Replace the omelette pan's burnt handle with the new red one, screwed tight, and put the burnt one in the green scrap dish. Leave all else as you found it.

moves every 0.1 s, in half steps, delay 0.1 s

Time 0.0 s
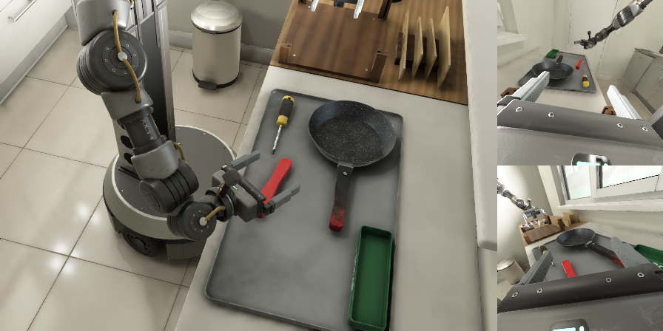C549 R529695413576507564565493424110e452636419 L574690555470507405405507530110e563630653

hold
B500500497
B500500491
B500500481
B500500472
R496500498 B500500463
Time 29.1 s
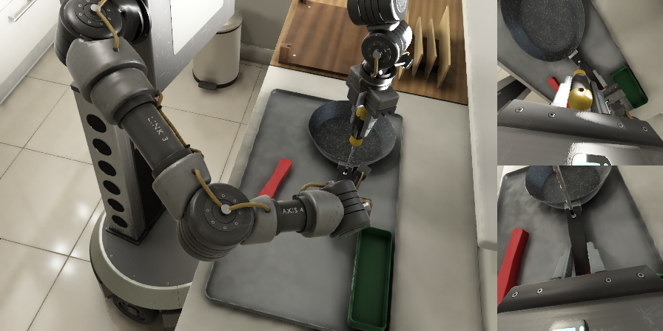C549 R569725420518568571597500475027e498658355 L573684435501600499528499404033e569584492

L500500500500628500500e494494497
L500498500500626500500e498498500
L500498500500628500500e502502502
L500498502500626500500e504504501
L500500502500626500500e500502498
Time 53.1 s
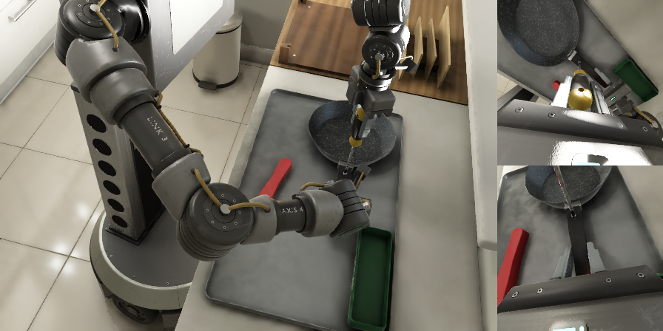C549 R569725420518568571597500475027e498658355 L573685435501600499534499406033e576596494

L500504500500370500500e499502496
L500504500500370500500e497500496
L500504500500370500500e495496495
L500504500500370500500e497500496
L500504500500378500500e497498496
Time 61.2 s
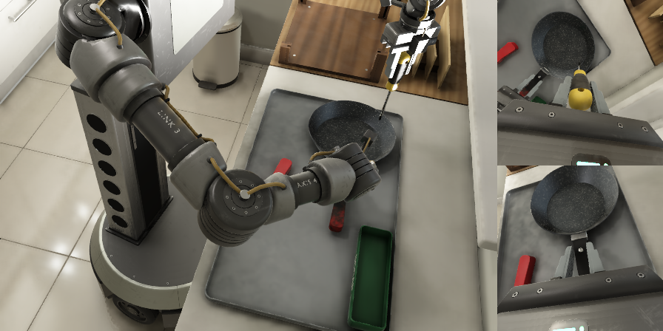C549 R573719436518571568597500475025e506657360 L598676473501600501594499535033e584585529

R501500504
R500500502
hold
hold
hold
R498504500
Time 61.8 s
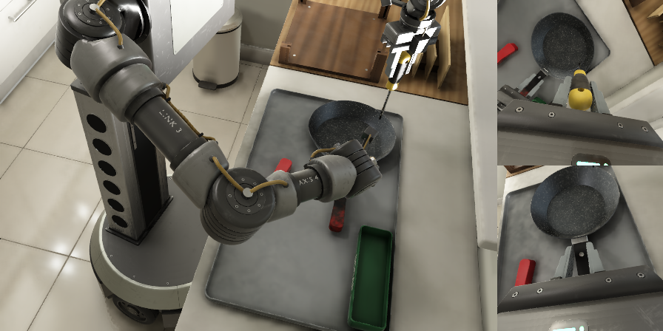C549 R573718437518571569597500475025e507657361 L598676473501600501594499535033e584585529

R498508500
R498512500
R500512500
hold
hold
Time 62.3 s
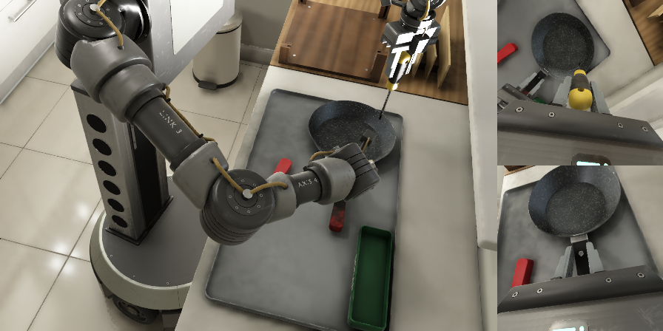C549 R573721437518571569597500475025e507658362 L598676473501600501594499535033e584585529

hold
R498500500500500500475
hold
hold
hold
hold
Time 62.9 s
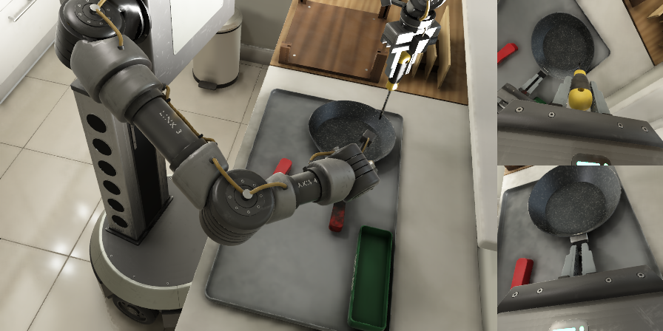C549 R573721437518571569597500475008e506658362 L598676473501600501594499535033e584585529

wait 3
R500494500
R500490500
R498482500
R496480501
R486478502
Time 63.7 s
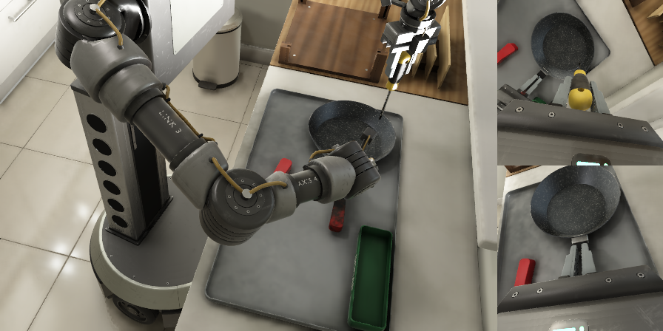C549 R573718437518571569597500475008e506657361 L598676473501600501594499535033e584585529

R473482507
R457490509
R444502509
R446514509
R455526506
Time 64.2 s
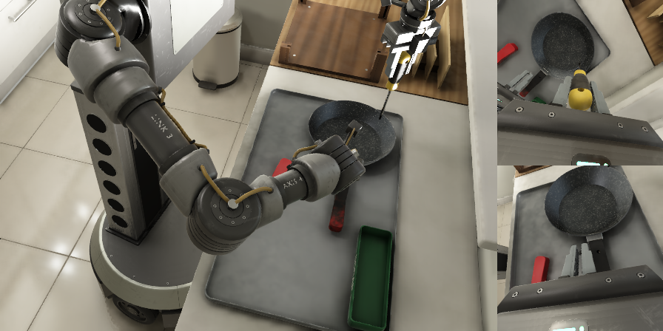C549 R564716439518571568597500475008e501658357 L598676473501600501594499535033e584585529

R469540506500498502500
R481546504
R494540503
R496532499
R498522500
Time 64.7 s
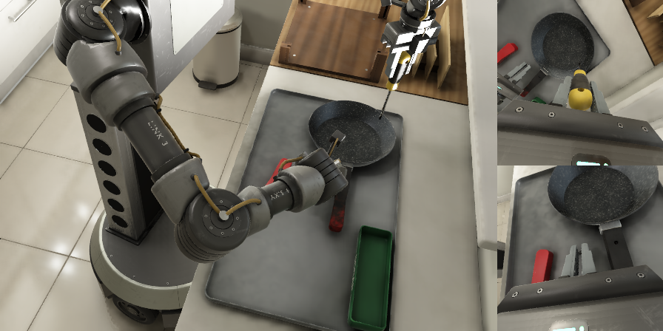C549 R558726440517571569597500476008e497664356 L598676473501600501594499535033e584585529

hold
R500502500
R500500500500500500516
hold
hold
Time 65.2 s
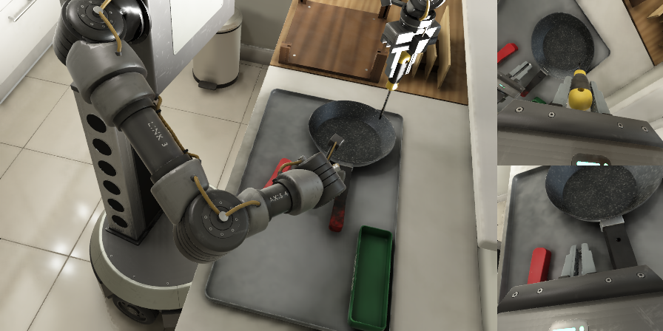C549 R558728440517571569597500476010e497665357 L598676473501600501594499535033e584585529

hold
R500500500
hold
hold
hold
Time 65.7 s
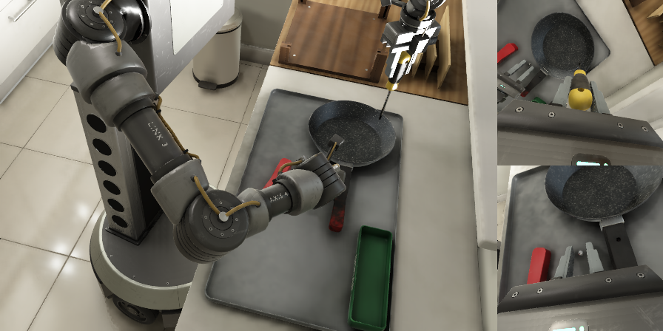C549 R558728440517571569597500476024e497665357 L598676473501600501594499535033e584585529

R500488498
R499472492
R500452484
R501440474500500500526
R513442457
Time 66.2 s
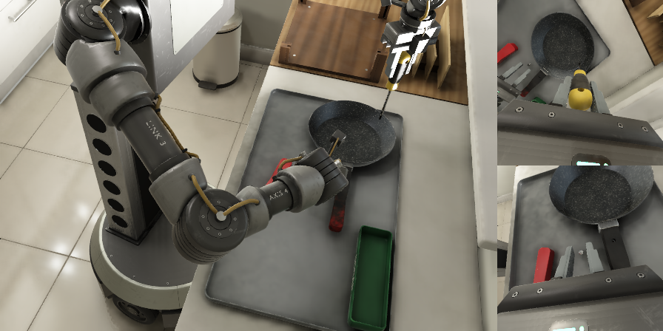C549 R558721438517571569597500476024e496662355 L598676473501600501594499535033e584585529

R526456439
R540474426500500500500
R544486421
R536494436
R523496459
